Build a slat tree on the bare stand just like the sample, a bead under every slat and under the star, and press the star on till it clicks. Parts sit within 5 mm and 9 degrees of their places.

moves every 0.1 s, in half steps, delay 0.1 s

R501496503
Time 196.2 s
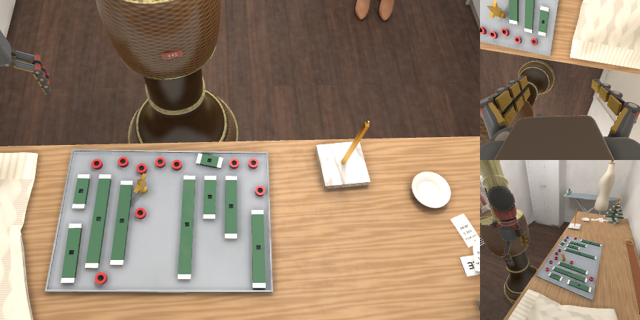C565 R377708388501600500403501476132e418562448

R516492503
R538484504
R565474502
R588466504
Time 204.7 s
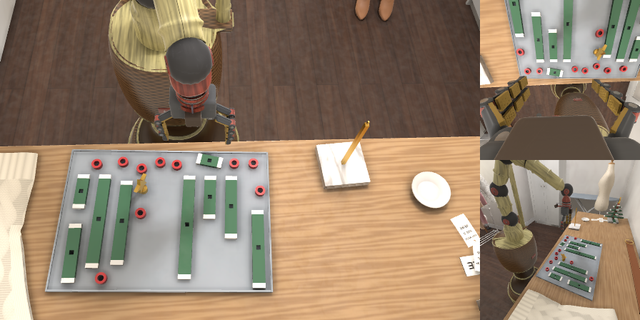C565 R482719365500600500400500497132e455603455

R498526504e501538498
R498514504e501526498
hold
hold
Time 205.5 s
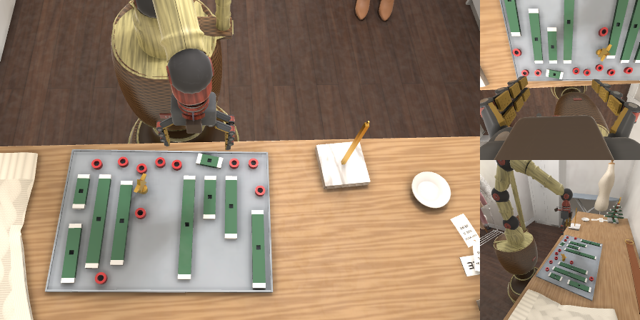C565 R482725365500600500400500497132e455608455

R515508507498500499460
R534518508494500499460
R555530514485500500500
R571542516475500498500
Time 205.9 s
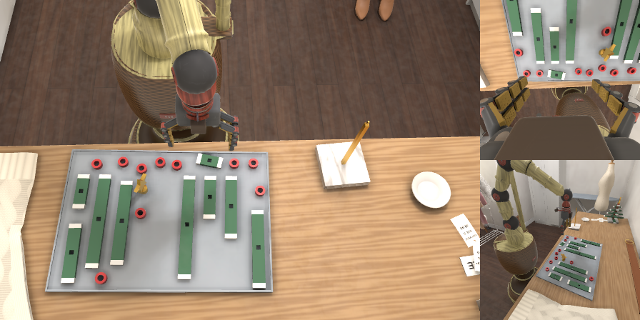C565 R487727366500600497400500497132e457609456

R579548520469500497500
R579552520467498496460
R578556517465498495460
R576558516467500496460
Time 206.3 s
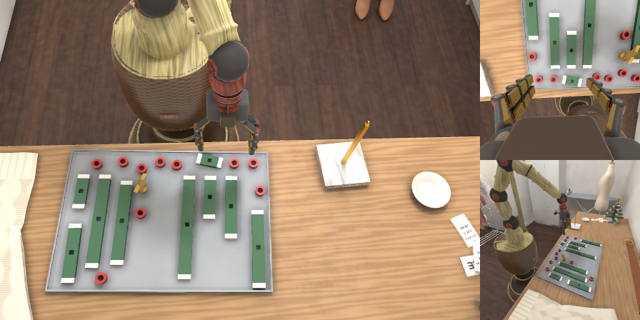C565 R503738369500597476400499497105e460610459

R567556517471500496460
R557552514476498496460
R541540512484498497460
R526528510493498497465
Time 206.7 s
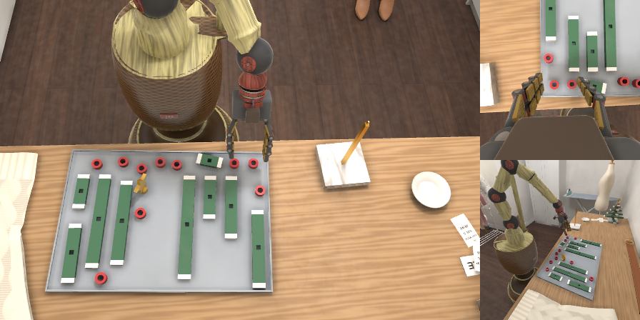C565 R517750372500591458400499497068e467616458

R511514505
hold
R499496502
hold
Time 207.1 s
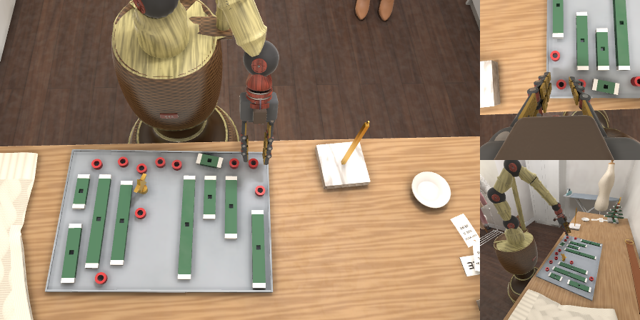C565 R519753373501590457400500497038e468617457

hold
hold
R497514503498500499500
R494530504
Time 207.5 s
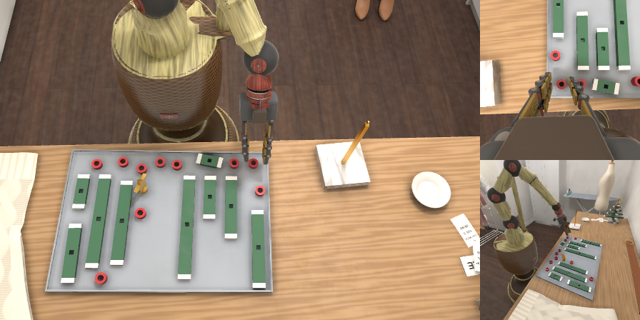C565 R519754373502590456400500497038e468617457

R493536506
R497528503
R497522503
R497518501
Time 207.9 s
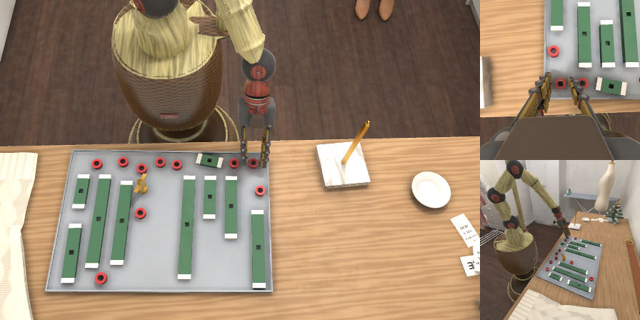C565 R519762373502590456400500497038e470621455

hold
R499500502
hold
R498498504499500502462
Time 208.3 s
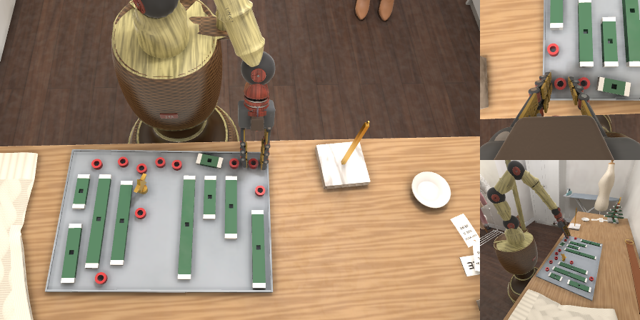C565 R519763373502590456400500497038e471621454

hold
R499496502500500500500
hold
hold
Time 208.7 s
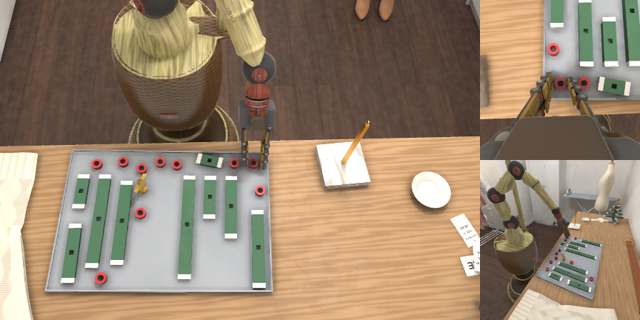C565 R519763373501590456400500497028e471622454

R497498503
hold
hold
hold
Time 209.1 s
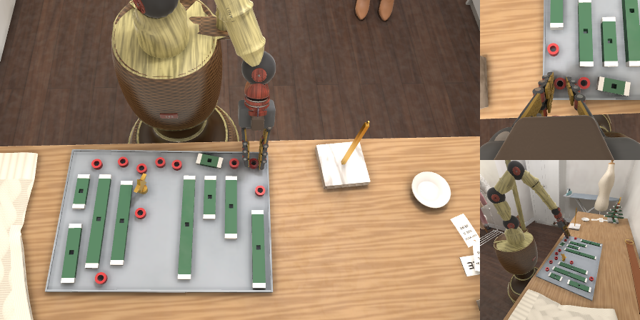C565 R519763373501590456400500497027e471622454

hold
R499476502
R504450502
R519422502
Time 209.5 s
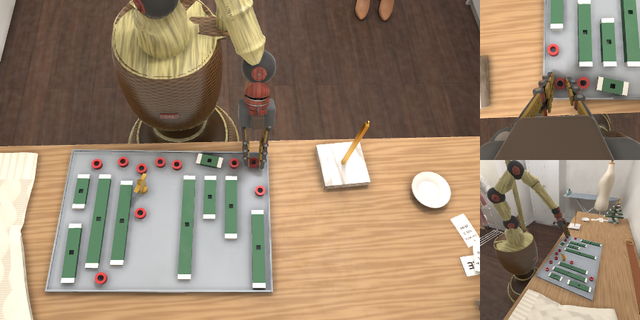C565 R519759373502590456400500497027e469619456

R534412502
R552408501
R561408501500498500500
R565410501500496500500
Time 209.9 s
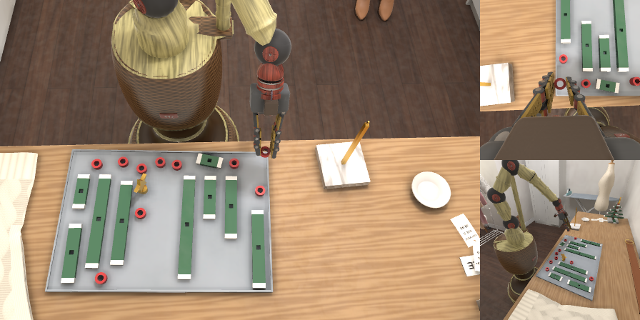C565 R529741373502590456400500496026e467614460

R565412501
R568412500500496500500
R570412500
R572414501501496498500
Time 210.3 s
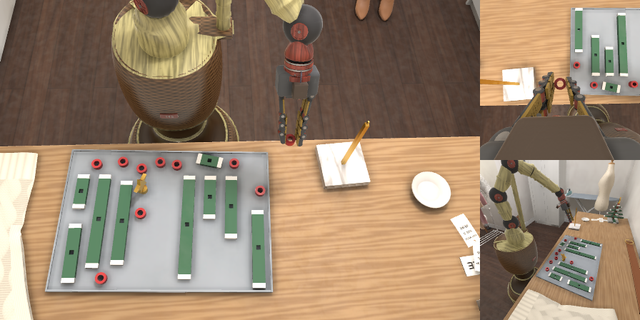C565 R543723373502590456400499494026e469612461

R572418501
R574420502
R576424501498496499500
R582428502
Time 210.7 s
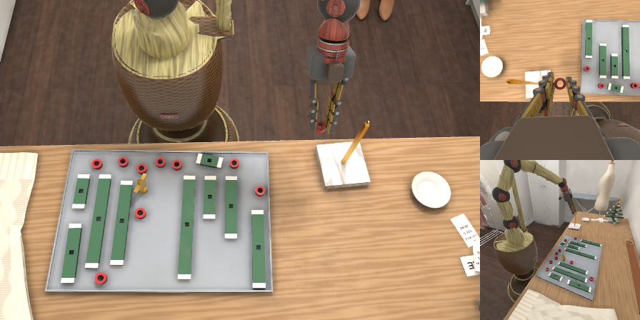C565 R560707373504590456400500492026e474611460

R584438502
R585454501500498500500
R579472500
R563490502
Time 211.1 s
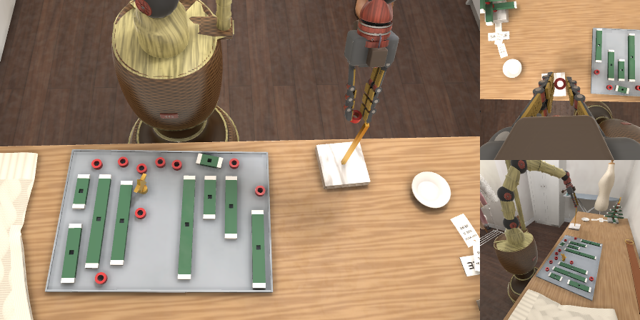C565 R578697373503590456400499490026e486614456

R543502502
R519502502
hold
R497494503
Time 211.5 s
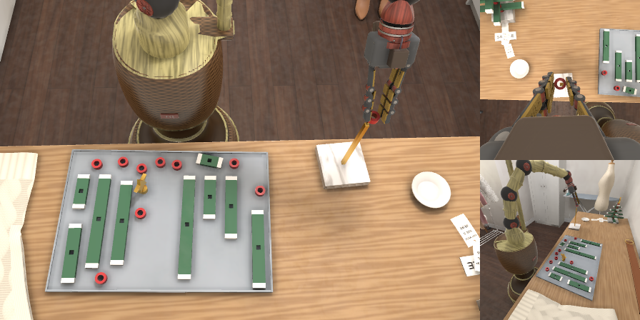C565 R584698373504590456401499490026e490616454

hold
hold
R497504503
R491510505
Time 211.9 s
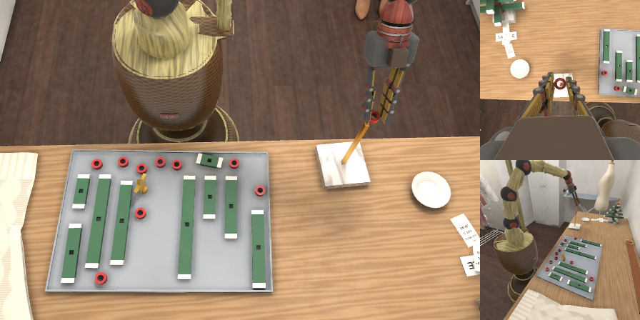C565 R584699373504590456401500490026e490616454

R491514505
R494516504501500498500
R497518503
R497518501
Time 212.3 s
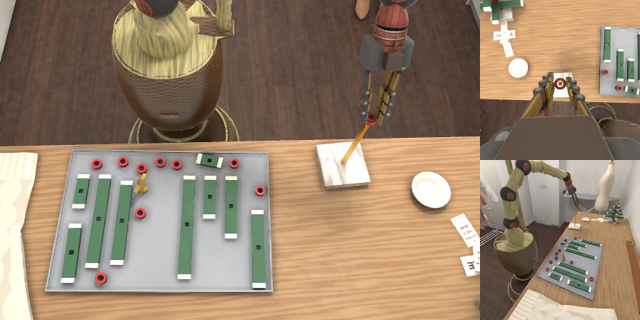C565 R583703373505590456401500490026e490616454

R499516502
R498514504
R497508503
hold
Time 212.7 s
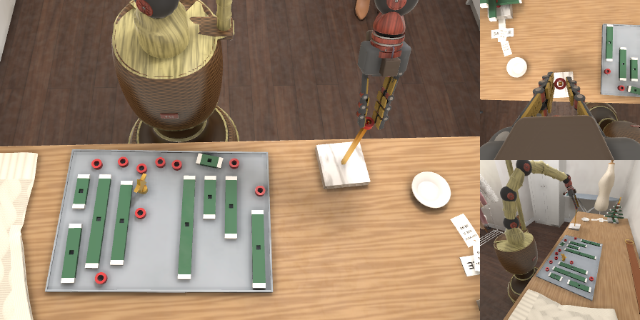C565 R583706373505590456401500490026e490617454

hold
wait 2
R499510502
R499526502
R498544504
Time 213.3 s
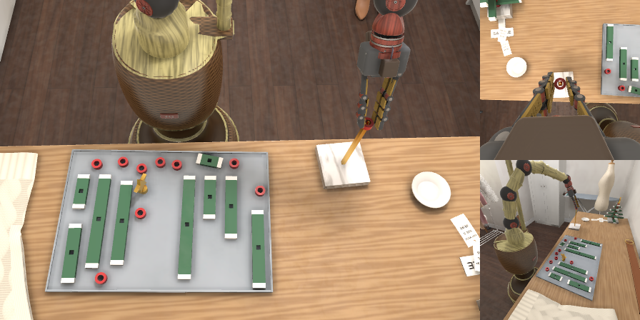C565 R583708373505590456400500490026e491618453

R498552504498498499500
R499566502
R498580504
R498588504
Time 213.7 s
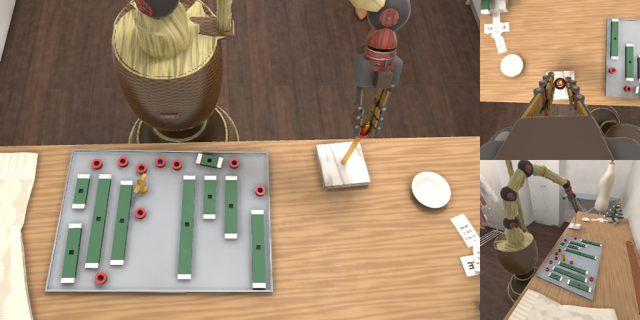C565 R583721373505590456401500490025e495621452

R499586502
R499586502
R499588502
R499584502
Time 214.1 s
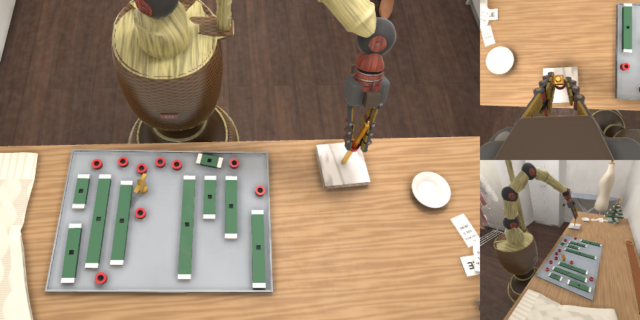C565 R583740373504590456401500490025e500627448

R499578502
R498564504
R501548503
R499534502
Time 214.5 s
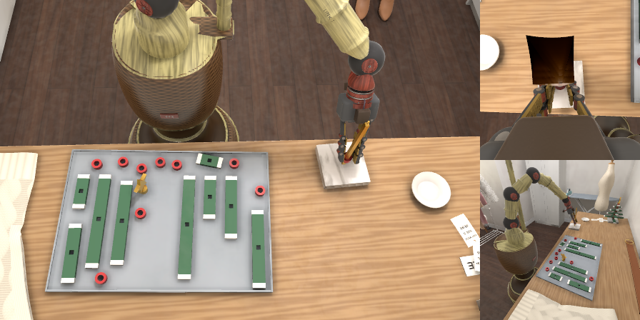C565 R583755373504590456401500490025e505632446

R499522502
R499510502
hold
hold
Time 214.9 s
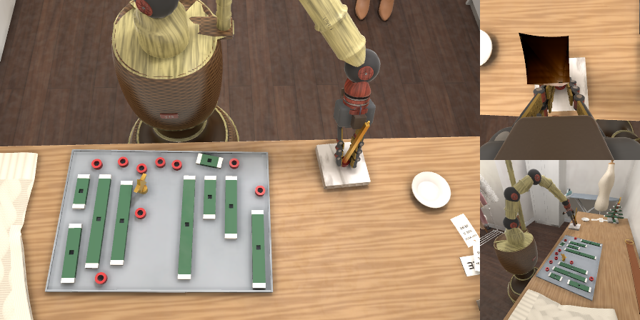C565 R583759373505589456401500490025e506634445

R498502504500500500518
hold
hold
hold
hold
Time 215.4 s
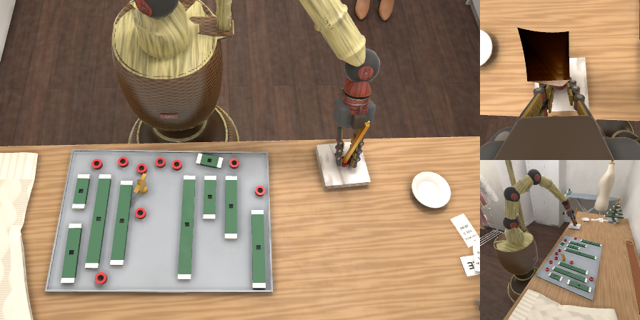C565 R583759373505589455401501489029e506634445

hold
hold
hold
R495492506
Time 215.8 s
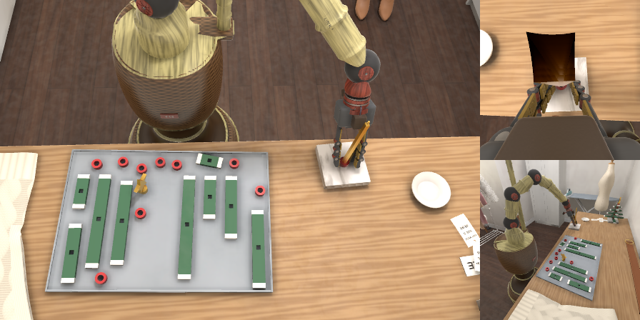C565 R583760373505589455401501490042e506634445

R494478513
R495464531
R494456552
R484460565
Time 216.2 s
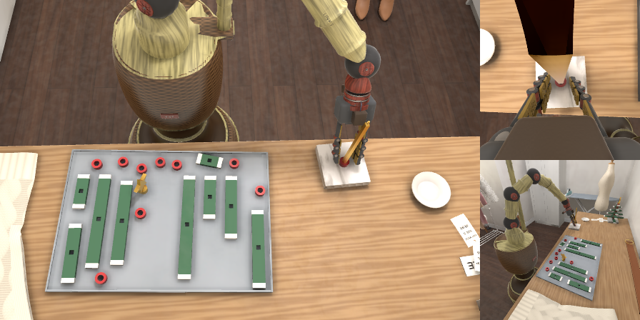C565 R583755377505589456401501489043e503630449

R476464564
R460470546
R443476520
R423486492504502502500
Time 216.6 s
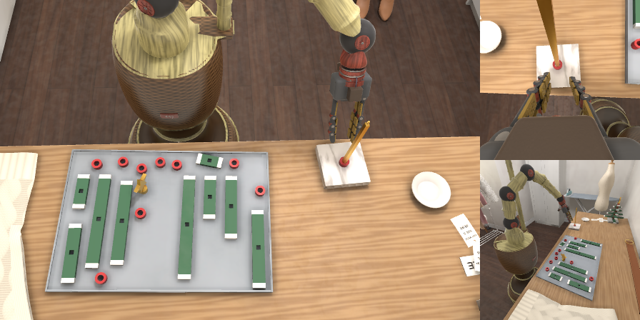C565 R577749388505589455401501489043e494624456

R408494470508502501500
R401500458511502500500
R397500452514504502500
R397500452516504503500
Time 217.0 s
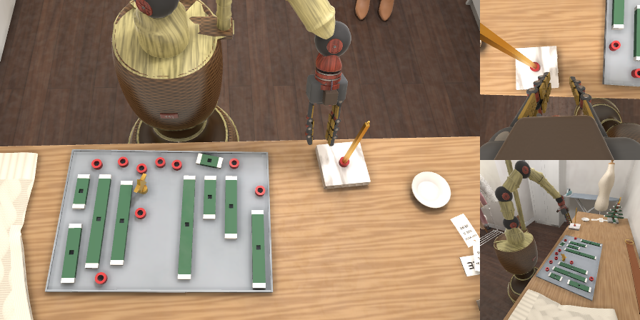C565 R558749382505592460400501490043e484619453

R399500451516504503500
R397502452516504503500
R397500452516504503500
R397500452516506503500
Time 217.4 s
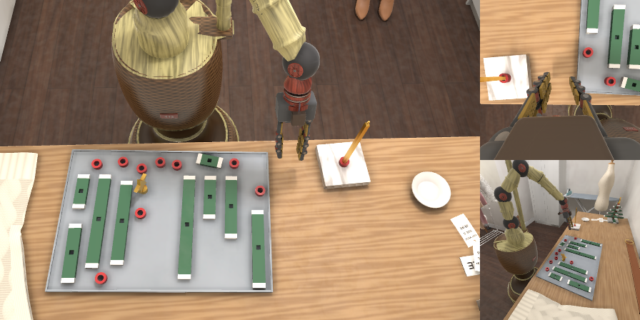C565 R537749371503596472400501493043e476617448

R398500454516506503500
R398502453516504503500
R397502452516504503500
R396502454514504502500
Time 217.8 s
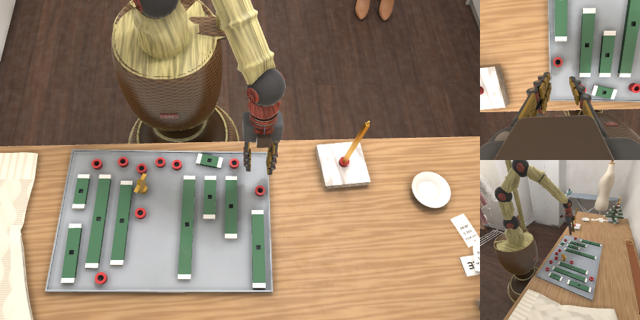C565 R516750361502599484400501496043e470617441

R396502454514504502500
R397504456514504502500
R396508458514504502500
R399510462512502503500
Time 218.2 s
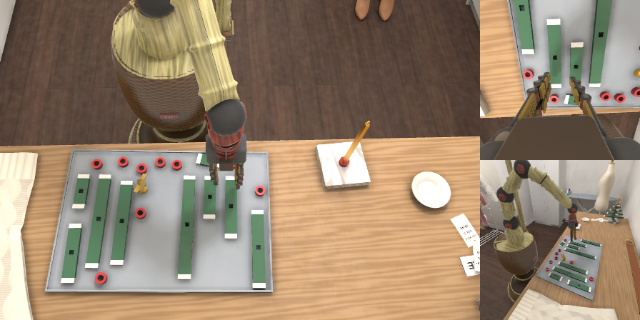C565 R495752351502600496400502499043e464619432

R406510465505502502500
R422510474501502503500
R442508483
R465504491
